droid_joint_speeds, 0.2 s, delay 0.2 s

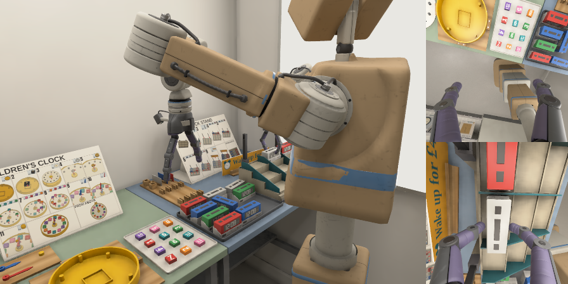R joints 92 51 -126 44 -67 25 -77, 399 -590 148, -2 0 -100, -96 27 2, 42, tips 0 -30 146, 0 29 146. L joints 118 23 -100 105 -84 25 -98, 368 180 339, 0 0 -100, 0 -100 0, 126, tips 0 75 146, 0 -74 147. Torso joints 668. Base. Camera -98 811 636, 49 -83 -29, -87 -50 -3

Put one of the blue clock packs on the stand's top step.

[0.49, 0.32, 0.19, 0.74, -0.42, -0.41, 0.21, 0.65, 0.000, 0.000, 0.000, 0.000, 0.000, 0.000, 0.00, 0.00, 0.00, 0.00, 0.00, 0.00, 0.00, 0.00, 0.000, 0.000, 0.000, 0.000, 0.000, 0.000, 0.000, 0.000, 0.000, 0.00]
